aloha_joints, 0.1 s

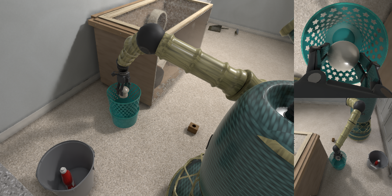R joints 112 -16 -31 82 -129 47 -42, 855 -297 324, 0 0 -100, 7 -100 0, 81. Torso joints 164. Camera 225 480 1161, 36 -65 -67, -84 -54 7
[1.949, -0.277, -0.534, 1.425, -2.259, 0.816, -0.728, 0.72, 0.164]

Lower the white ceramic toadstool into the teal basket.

[1.950, -0.277, -0.533, 1.426, -2.259, 0.816, -0.728, 0.63, 0.164]
